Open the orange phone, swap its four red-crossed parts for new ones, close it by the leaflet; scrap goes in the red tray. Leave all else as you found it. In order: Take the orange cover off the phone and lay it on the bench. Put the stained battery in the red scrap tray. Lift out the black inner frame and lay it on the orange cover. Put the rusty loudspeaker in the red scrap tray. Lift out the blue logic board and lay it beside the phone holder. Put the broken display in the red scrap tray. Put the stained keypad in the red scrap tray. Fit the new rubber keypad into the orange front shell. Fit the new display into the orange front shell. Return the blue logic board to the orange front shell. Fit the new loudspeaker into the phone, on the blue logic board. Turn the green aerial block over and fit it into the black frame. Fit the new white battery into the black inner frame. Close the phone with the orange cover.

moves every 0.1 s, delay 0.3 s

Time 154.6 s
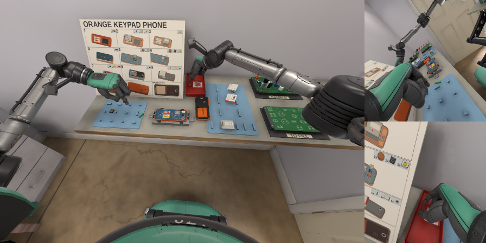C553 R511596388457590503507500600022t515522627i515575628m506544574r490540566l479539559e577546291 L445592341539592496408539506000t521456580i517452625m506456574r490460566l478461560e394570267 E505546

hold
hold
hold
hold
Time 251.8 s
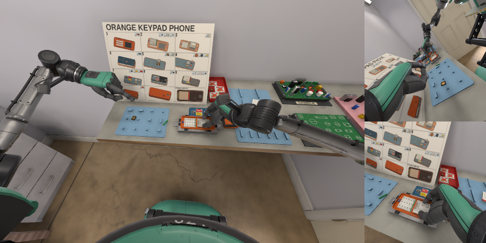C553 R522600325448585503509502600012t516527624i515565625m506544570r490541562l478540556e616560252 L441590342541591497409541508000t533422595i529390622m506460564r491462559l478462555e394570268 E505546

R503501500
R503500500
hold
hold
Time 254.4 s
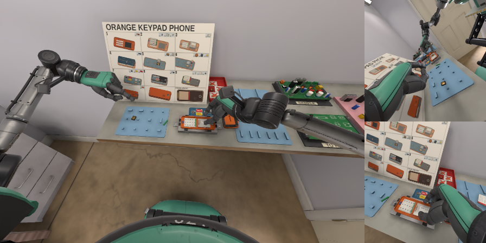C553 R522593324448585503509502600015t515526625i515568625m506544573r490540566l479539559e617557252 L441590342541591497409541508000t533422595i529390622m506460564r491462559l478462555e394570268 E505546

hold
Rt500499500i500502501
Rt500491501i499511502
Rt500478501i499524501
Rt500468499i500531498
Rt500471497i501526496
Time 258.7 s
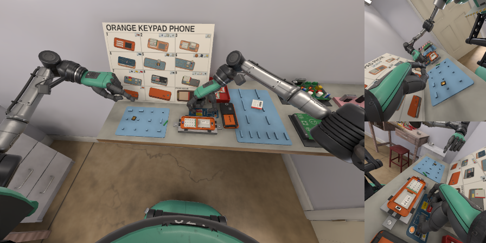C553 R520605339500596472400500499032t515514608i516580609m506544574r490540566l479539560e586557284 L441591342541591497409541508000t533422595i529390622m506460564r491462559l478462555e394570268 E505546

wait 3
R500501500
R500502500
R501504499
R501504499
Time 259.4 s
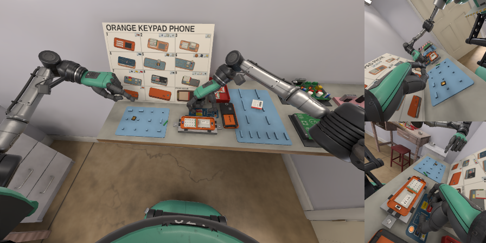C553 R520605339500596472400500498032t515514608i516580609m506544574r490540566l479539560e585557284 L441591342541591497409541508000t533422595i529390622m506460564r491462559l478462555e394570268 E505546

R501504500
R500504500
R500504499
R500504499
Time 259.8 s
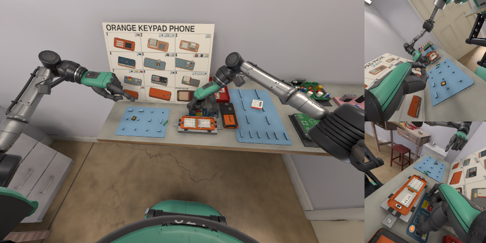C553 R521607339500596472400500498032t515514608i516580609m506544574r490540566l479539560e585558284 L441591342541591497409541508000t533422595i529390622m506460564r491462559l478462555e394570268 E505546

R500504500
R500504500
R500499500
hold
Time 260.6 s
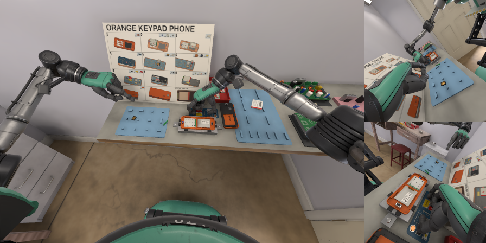C553 R520609339500596472400500498032t516514608i516579609m506544574r490540566l479539560e585559284 L441591342541591497409541508000t533422595i529390622m506460564r491462559l478462555e395570268 E505546

R500500500
R500501500501500500500
R500502500
R501503499
R500499500
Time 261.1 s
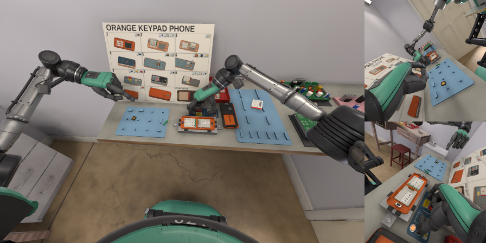C553 R520609339500596473400500498032t516514608i516579609m506544574r490540566l479539560e585559284 L441591342541591497409541508000t533422595i529390622m506460564r491462559l478462555e395570268 E505546

R500499500t500500501
hold
hold
hold
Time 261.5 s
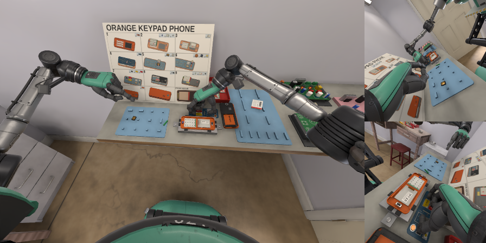C553 R521609339500596473400500498032t516515608i516580609m506544574r490540566l479539560e585559284 L441591342541591497409541508000t533422595i529390622m506460564r491462559l478462555e395570268 E505546

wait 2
R500501499
R500502499
Rt500500499
R500502500t500503499i500496499
Rt501505499i501495499
hold
R500501500t500504500i500502500
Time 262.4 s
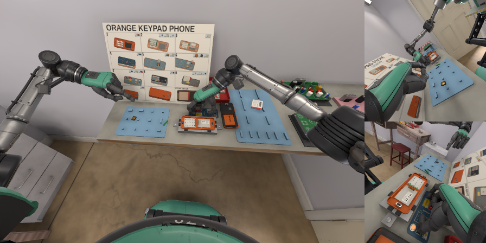C553 R521609339500596473400500498031t516515607i516579608m506544574r490540566l479539560e585559284 L441591342541591497409541508000t533422595i529390622m506460564r491462559l478462555e394570268 E505546

Rt499501499i500498499
R500502499t499503499i500495498m500500498r500500498l500500498
Rt500504499i501492498m500500497r500500497l501500497
Rm500500497
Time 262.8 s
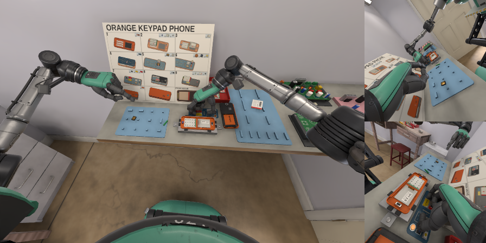C553 R520610339500596473400500498027t516519606i516577608m506544574r490540566l479539560e585559284 L441591342541591497409541508000t533422595i529390622m506460564r491462559l478462555e394570268 E505546

Rm500500497r500500497l501501497
Rm500500497r500500497
R501502500m500500497l500500498
Rm500500497r500500497l500500498
hold
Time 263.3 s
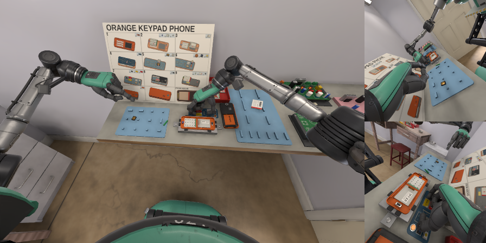C553 R520610339500596473400500498027t517518606i516576607m506544570r490540562l479540556e585559284 L441591342541591497409541508000t533422595i529390622m506460564r491462559l478462555e395570268 E505546

Rm500500497r500501497l500501498
hold
Rm500500497r500501498l500501498
hold
hold
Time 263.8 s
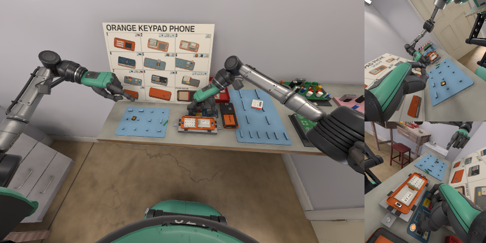C553 R520610339500596473400500498027t517518606i516576607m506544565r490541558l479541553e585559284 L441591342541591497409541508000t533422595i529390622m506460564r491462559l478462555e395570268 E505546

R501500500m500501499r499501499l500501499
R501498500
R501495500
R500493500500500500500
R499493500
R499493499
R499491498
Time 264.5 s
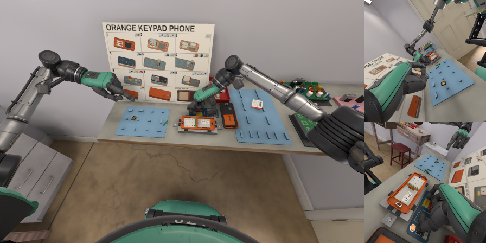C553 R521608339500596473400500498027t517518607i516576608m506545563r490542556l478542551e585559283 L441591342541591497409541508000t533422595i529390622m506460564r491462559l478462555e394570268 E505546

R499488496
R495483489
R491480480
R487486470
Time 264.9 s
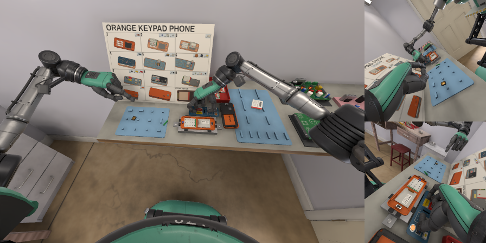C553 R520605338501596473400500498027t517518607i516576608m506545563r490542556l478542551e587558283 L441591342541591497409541508000t533422595i529390622m506460564r491462559l478462555e395570268 E505546

R484496465499501500500
R488504472
R493508484e506502495
R497507493
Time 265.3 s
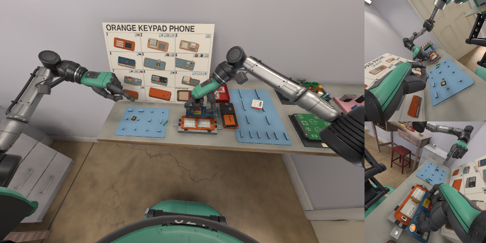C553 R515599327500596473400500499027t517518607i516576608m506545563r490542556l478542551e592558280 L441591342541591497409541508000t533422595i529390622m506460564r491462559l478462555e395570268 E505546

R498503497
hold
hold
hold
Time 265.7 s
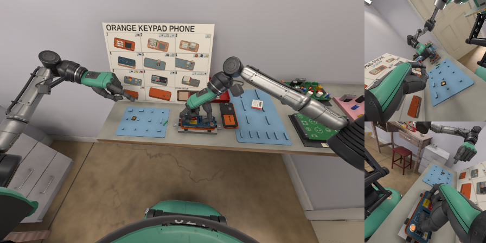C553 R513601322500596473400500499027t517518607i516576608m506545563r490542556l478542551e594559278 L441591342541591497409541508000t533422595i529390622m506460564r491462559l478462555e395570268 E505546

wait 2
R500501500505500499500
R500503500510500499500
hold
R500501500503500500500
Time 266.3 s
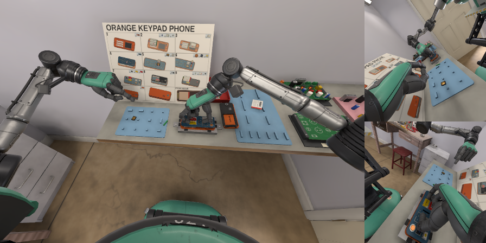C553 R512602322501597475400500499027t517518607i516576608m506545563r490542556l478542551e594559278 L441591342541591497409541508000t533422595i529390622m506460564r491462559l478462555e395570268 E505546

hold
hold
hold
hold
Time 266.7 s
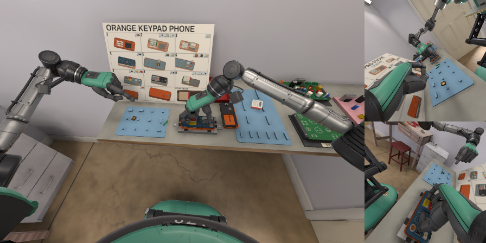C553 R512602322501598482400501499027t517518607i516576608m506545563r490542556l478542551e596559277 L441591342541591497409541508000t533422595i529390622m506460564r491462559l478462555e394570268 E505546

hold
R500500499
R500501500
R500501500
hold
R499500498
R498501498
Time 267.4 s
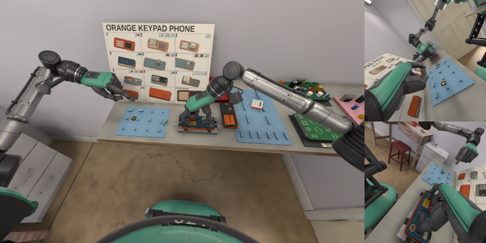C553 R512603322501598482400501499027t517518607i516576608m506545563r490542556l478542551e596559277 L441591342541591497409541508000t533422595i529390622m506460564r491462559l478462555e395570268 E505546

R498501498
R499501499
R500501501
R500501502
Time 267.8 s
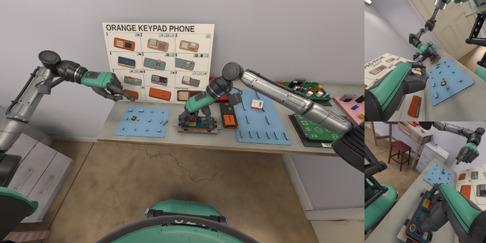C553 R512603322501598482400501499028t517518607i516576608m506545563r490542556l478542551e596560277 L441591342541591497409541508000t533422595i529390622m506460564r491462559l478462555e394570268 E505546

R500500503
hold
R500500501
hold
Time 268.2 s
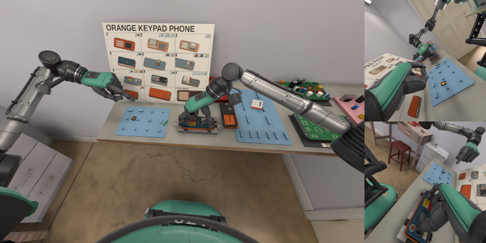C553 R512604323501598482400501499028t517518607i516575608m506545563r490542556l478542551e595560277 L441591342541591497409541508000t533422595i529390622m506460564r491462559l478462555e394570268 E505546

R501500501
R502501501
R503501501
R504501501t499507498i500495499r500501499
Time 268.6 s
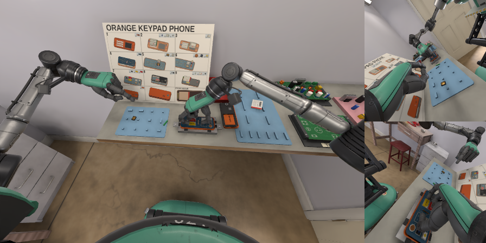C553 R512604323501598482400501499028t517518607i516575608m506545563r490542556l478542551e595560277 L441591342541591497409541508000t533422595i529390622m506460564r491462559l478462555e394570268 E505546

hold
hold
R501501500
R501501498
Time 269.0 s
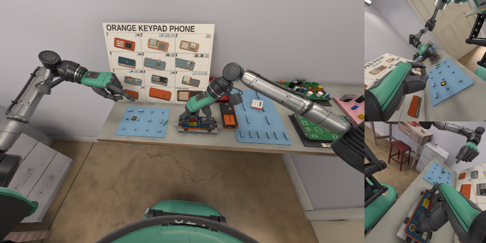C553 R513604323501598482400501499027t517518607i516576608m506545563r490543556l478542551e596560277 L441591342541591497409541508000t533422595i529390622m506460564r491462559l478462555e395570268 E505546

R501501497
R500501497
hold
hold
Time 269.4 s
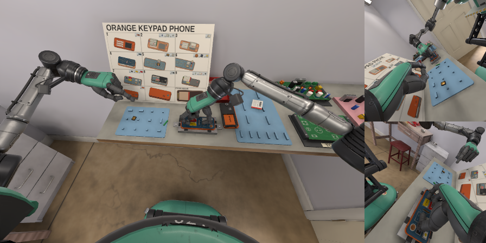C553 R513604322501598482400501499027t516519607i516576608m506545563r490543556l478542551e596560276 L441591342541591497409541508000t533422595i529390622m506460564r491462559l478462555e395570268 E505546

R499500500
R498500501
hold
hold
hold
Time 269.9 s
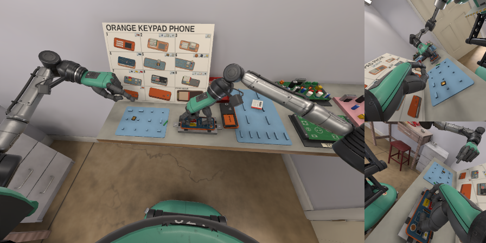C553 R513604322501598482400501499027t516519607i516576608m506545563r490543556l478542551e596560276 L441591342541591497409541508000t533422595i529390622m506460564r491462559l478462555e394570268 E505546

hold
R500501500
hold
R501501500
R502501500
R503502500
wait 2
R501501500
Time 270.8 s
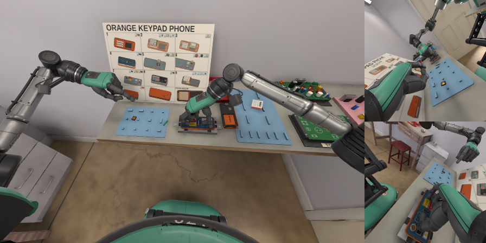C553 R513604322501598482400501499027t516519607i516576608m506545563r490543556l478542551e596560276 L441591342541591497409541508000t533422595i529390622m506460564r491462559l478462555e395570268 E505546

R500501500
R499502500
R499502500
R499502500
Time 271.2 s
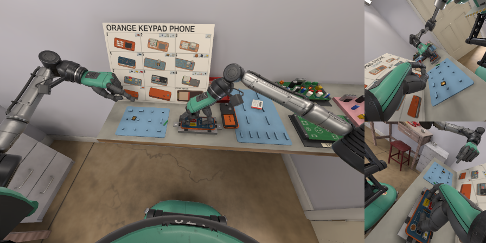C553 R513604322501598482400501499027t516519607i516577608m506545563r490543556l478542551e596560276 L441591342541591497409541508000t533422595i529390622m506460564r491462559l478462555e395570268 E505546

hold
R499502500
hold
hold
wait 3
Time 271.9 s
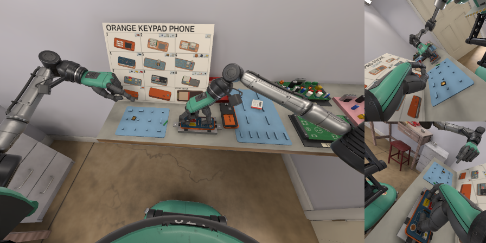C553 R513604322501598482400501499027t517519607i516576608m506545563r490543556l478542551e596560276 L441591342541591497409541508000t533422595i529390622m506460564r491462559l478462555e394570268 E505546

R500501499
hold
R501501499
R502501499
R503501499
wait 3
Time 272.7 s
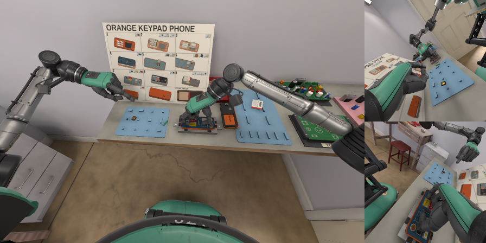C553 R513604322501598482400501499027t516519607i516577608m506545563r490543556l478542551e596560276 L441591342541591497409541508000t533422595i529390622m506460564r491462559l478462555e395570268 E505546

hold
R500501500
R499501500
hold
R499501500
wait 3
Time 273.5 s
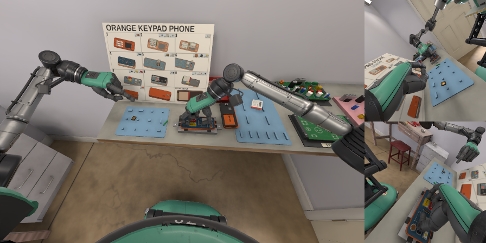C553 R513604322501598482400501499027t516519607i516577608m506545563r490543556l478542551e596560276 L441591342541591497409541508000t533422595i529390622m506460564r491462559l478462555e394570268 E505546

Lt500500501
Lt499511512i497501500m500500501
Lt495535527i492502501m500499504r500500502
Lt490562530i491503502m500498507r500499504l501499502
Lt486576517i492503502m501499506r500498506l501499504
Lt487551505i493503501m501497507r499498505
Lt491532496i496502500m500498504r500500502
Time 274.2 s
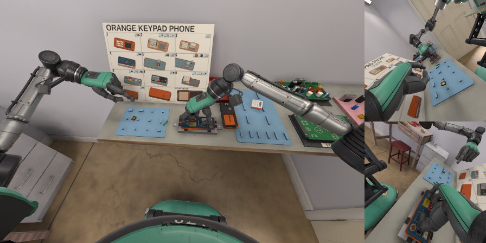C553 R513604322501598482400501499027t516519607i516577608m506545563r490543556l478542551e596560276 L441591342541591497409541508002t531442614i523391622m506459566r491462560l478462555e394570268 E505546

Lt496513496r500499501
Ll500499501
Rt500503499i501496500 L500500500499499500500t499495500i499503501r500499501
Rt500501500i500499500 L501500499498495501500t499488501i499507500l500500501
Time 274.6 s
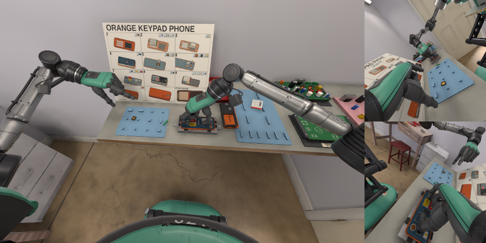C553 R513604322501598482400501499027t516519607i516577608m506545563r490543556l478542551e596560276 L441591342541591497409541508066t516507625i515396624m506457574r490461565l479461559e394570268 E505546

Rt500499500i500501500 L501501499496491501500t500483501i500511500
R500499499t499498500i499502500 L501502498494487502500t500486500i500510499
R500495500t499497501i499503502 L502502497493485502500t500487500i500510500
R502489501t500498501 L502502497493484502500t500486500i500512500
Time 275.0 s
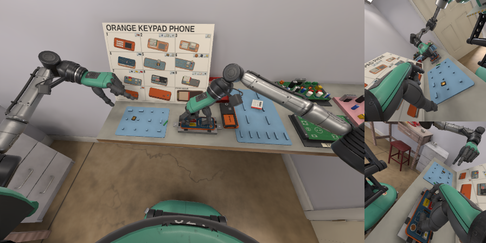C553 R513604322501598482400501499027t517518607i516576608m506545563r490543556l478542551e596560276 L441591341540592497408540502057t515502624i515404626m506457574r490460566l478461560e393570266 E505546

R507486503501500499500t500498502i500501501m500499505r500499502l500499501 L502503497493483502500t500486500i500513500
R518487507503501499500t500499501m500498507r500498506l501498505 L502503498493483502500t500489500i500512500
R529489512504502498500m500498508r500499504l500498504 L502502497492483503500t500492500i500512500
R538494517505502498500m500500506r500499507l501498506 L503502497492483503500t500492500i500512500
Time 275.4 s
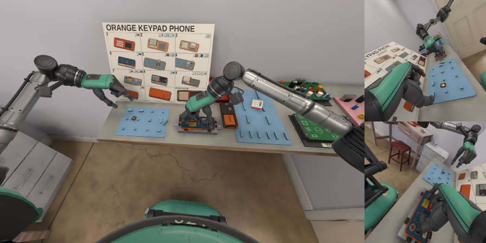C553 R513601322501598482400501499031t516516607i515579609m506545563r490543556l478542551e597559276 L441592340538593496409536477032t515485624i515419625m506457574r490460566l478461560e389570258 E505546

R544498519506502497500m500501504 L503503498492483502500t500491500i500512500
R547500520506503497500r500499505l501500504 L502503498493483502500t500492500i500506500
R545501519506503497500r500500502l500500502e515491489 L502502498493483502500t500497500i500505500e489487488
R539503517506502497500m500500501 L502502497492483502500i500503499
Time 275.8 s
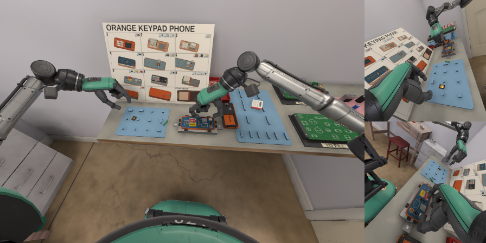C553 R530598330504599490400505503031t516515608i516579609m506543573r490540564l479539557e603556272 L442593339535593494419527448011t515472624i515435626m506457574r490460566l478461560e385568252 E505546

R531506514505502498500 L502503498492483503500t501492498i502512497m500500499r500500498l501499498
R519511508503501498500 L502504498493483503500t500499500i500502500m500500501r499500500l501500500
R508511504 L501504498493483502500t501493498i501506498m500500499r500500499l500500499
R502507501 L501504498492483501500t499503501i499494501m500500501r500500501l500500501
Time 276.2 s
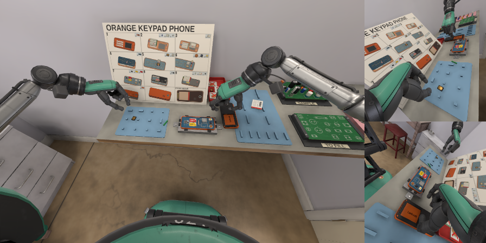C553 R545599337507600497400508506032t516515608i516579609m506544574r490540566l478539559e608553268 L443594338534594492432518429005t515468624i516440625m506457574r490460566l478461560e381562248 E505546

R501503500 L501505498492483499500i499495501
L502506497493483498500
L502507497493484497500
L501507498494485497500
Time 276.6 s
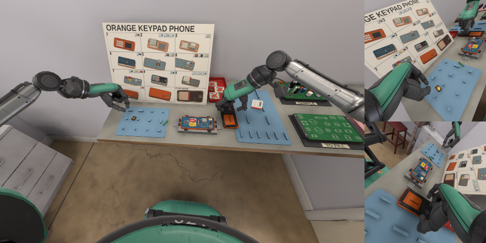C553 R549603338509600499401509507032t516515608i516579609m506544574r490540566l478539559e609554268 L444596337533594490452507412000t515464624i516443624m506456574r490460566l479461559e378558246 E505546

L500506498495487498500
L500504499496490499500
L501503499498494499500
hold
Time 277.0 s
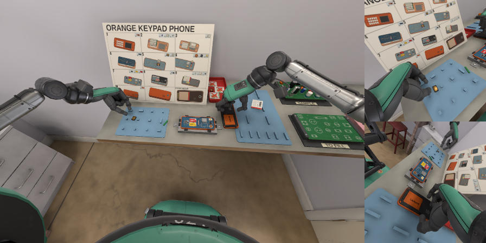C553 R549603338509600499401509507032t516515608i516579609m506544574r490540566l478539559e609554268 L444599336540591489474500403004t515467624i516440625m506456575r490460566l479461560e377556244 E505546

L500500500499499500500
hold
hold
hold
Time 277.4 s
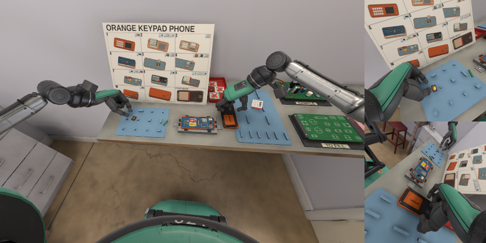C553 R549603338509600499401509507032t516515608i516579609m506544574r490540566l478539559e609554268 L445600336541590490482497402004t515467624i516440625m506456575r490460566l479461560e377556244 E505546

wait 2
L506503495502502499500
L511506491503504498500
L510507493502503499500
L506508496501502500500
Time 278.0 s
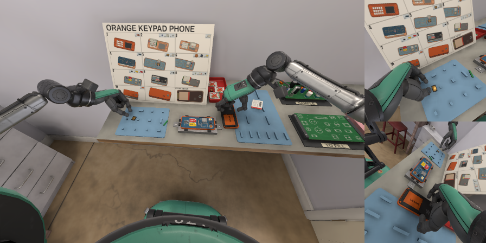C553 R549603338509600499401509507032t516515608i516579609m506544574r490540566l478539559e609554267 L445600336542590490482497402004t515467624i516440625m506456575r490460566l479461560e377556243 E505546

hold
hold
L500500500
hold
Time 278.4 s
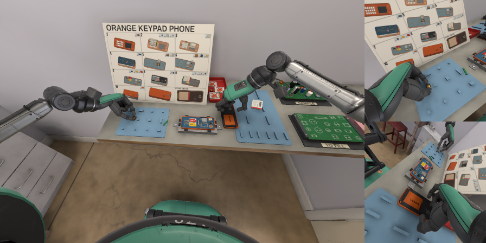C553 R549603338509600499401509507032t516515608i516579609m506544574r490540566l478539559e609554268 L449604333542590490478500403004t515467624i516440625m506456575r490460566l479461560e378558242 E505546

hold
L500500500
L500501500
L500502500
L500502500
L500502500
Lt500496500i500502500
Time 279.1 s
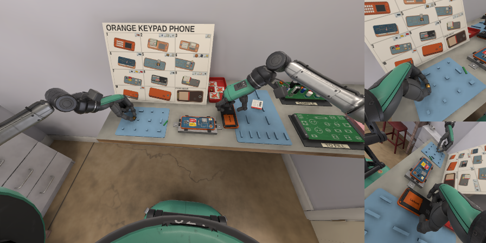C553 R549603338509600499401509507032t516515608i516579609m506544574r490540566l478539559e609554267 L449604333542590490478500403004t515467624i516440625m506456575r490460566l479461560e378558242 E505546

L500502499t500499500i500505500
hold
Li501506500
L500502500500500500500i501507500
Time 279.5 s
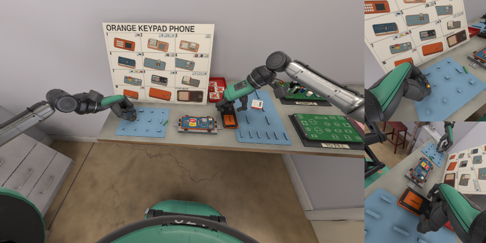C553 R549603338509600499401509507032t516515608i516579609m506544574r490540566l478539559e609554268 L448605334542590490478500403003t515466625i516441626m506456575r490460566l479461560e378558242 E505546

Lt500498499
Lt500492498i501507497m500500498r500500499l500500499
L500502498t501490498i501507497m500500497r500500497l500500497
Lm500500497
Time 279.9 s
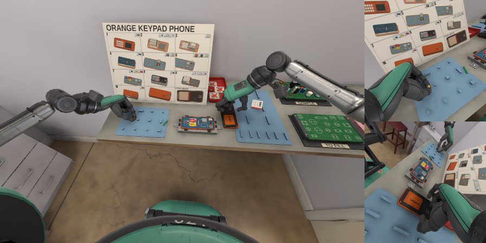C553 R549603338509600499401509507032t516515608i516579609m506544574r490540566l478539559e609554268 L448605334542590491478501403002t515467625i516445626m506457575r490460566l479461560e378558242 E505546

Lm500500497r500500497
Lm500500497r500500497l501499498
Lm500500497l501499498
Lm500500497r500500497l501499498
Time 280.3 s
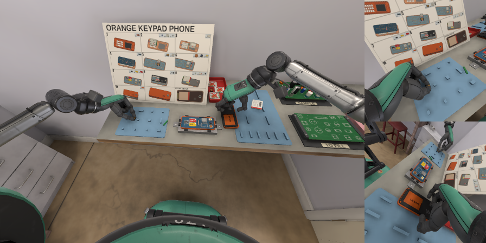C553 R549603338509600499401509507032t516515608i516579609m506544574r490540566l478539559e609554268 L448605334543590491478501403000t516463624i516446626m506456570r490460562l479460556e378558242 E505546

Lm500500497r500499498l500500498
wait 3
Lt500496499i501506498r499499499l500499500
hold
L501501499
L501500499r500500501
L500498499t500497499m500500501l501501501
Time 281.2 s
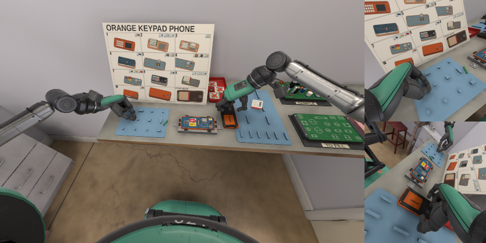C553 R549603338509600499401509507032t516515608i516579609m506544574r490540566l478539559e609554268 L448605334542590491478501403000t516463624i516446626m506456567r490458559l478459554e378558242 E505546

L500496499
L500495500i501505499
hold
L500498500
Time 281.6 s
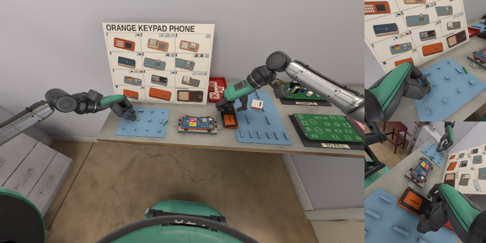C553 R549603338509600499401509507032t516515608i516579609m506544574r490540566l478539559e609554267 L449604333542590490478500403000t515464624i516447625m506456567r490458560l479460554e378558242 E505546

Lr500501501
hold
L501498500
L505491499500503500500
